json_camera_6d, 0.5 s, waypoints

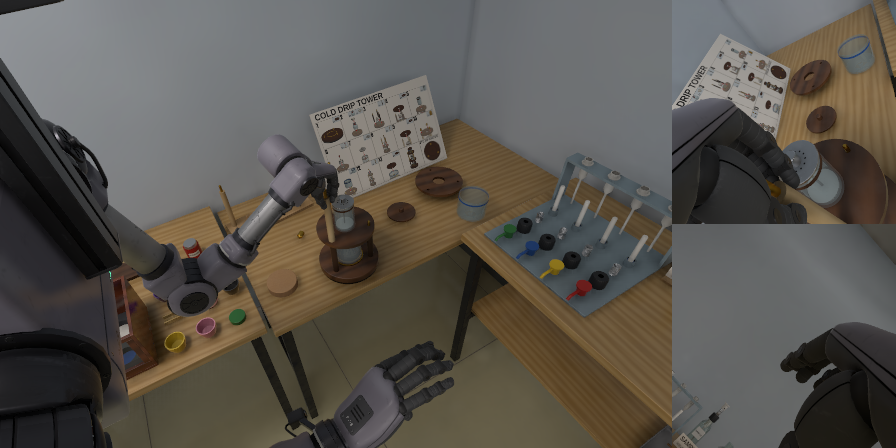R 122 237 588, 84 7 53, 26 -92 -30, 96, tips 15 -12 123, 26 105 124, 5 106 125, -16 106 122, -40 102 103. L -23 -57 980, 11 70 70, -52 64 -56, 13, tips 16 -33 124, 22 -60 125, 5 -61 125, -12 -43 56, -28 -40 51. Base. Camera 925, -10 -72 -69
{"right": {"position": [0.122, 0.237, 0.588], "rotation": [-0.467, -0.396, 0.791, 0.263, -0.916, -0.303], "gripper": 0.096, "thumb": [0.015, -0.012, 0.123], "index": [0.026, 0.105, 0.124], "middle": [0.005, 0.106, 0.125], "ring": [-0.016, 0.106, 0.122], "little": [-0.040, 0.102, 0.103]}, "left": {"position": [-0.023, -0.057, 0.980], "rotation": [0.846, 0.308, -0.436, -0.523, 0.639, -0.564], "gripper": 0.013, "thumb": [0.016, -0.033, 0.124], "index": [0.022, -0.060, 0.125], "middle": [0.005, -0.061, 0.125], "ring": [-0.012, -0.043, 0.056], "little": [-0.028, -0.040, 0.051]}, "base": [0.000, 0.000, 0.000]}

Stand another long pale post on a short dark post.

{"right": {"position": [0.122, 0.237, 0.588], "rotation": [-0.467, -0.398, 0.790, 0.265, -0.915, -0.304], "gripper": 0.096, "thumb": [0.015, -0.012, 0.123], "index": [0.026, 0.105, 0.124], "middle": [0.005, 0.106, 0.125], "ring": [-0.016, 0.106, 0.122], "little": [-0.040, 0.102, 0.103]}, "left": {"position": [-0.023, -0.056, 0.980], "rotation": [0.846, 0.307, -0.436, -0.523, 0.639, -0.564], "gripper": 0.024, "thumb": [0.015, -0.027, 0.124], "index": [0.023, -0.066, 0.125], "middle": [0.005, -0.066, 0.125], "ring": [-0.012, -0.042, 0.061], "little": [-0.027, -0.038, 0.056]}, "base": [0.001, 0.000, 0.000]}
